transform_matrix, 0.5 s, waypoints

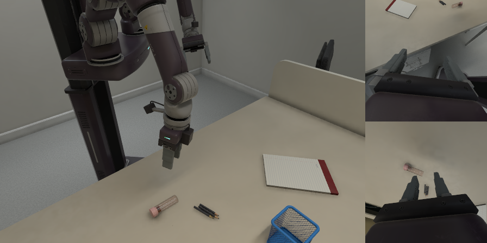R 344 -496 143, -15 -3 -99, 26 96 -6, 40. L 379 31 236, 26 -71 -66, -96 -23 -14, 94. Camera 450 -977 604, -12 82 -56, 99 12 -3
right matrix: -0.953 0.261 -0.151 0.344 0.267 0.963 -0.025 -0.496 0.139 -0.065 -0.988 0.143; gripper: 0.040
left matrix: 0.051 -0.965 0.258 0.379 -0.669 -0.225 -0.708 0.031 0.742 -0.136 -0.657 0.236; gripper: 0.094

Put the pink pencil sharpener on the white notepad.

right matrix: -0.864 -0.368 -0.343 0.364 -0.284 0.920 -0.271 -0.493 0.415 -0.136 -0.899 0.115
left matrix: 0.051 -0.965 0.258 0.379 -0.668 -0.225 -0.709 0.030 0.742 -0.137 -0.656 0.236
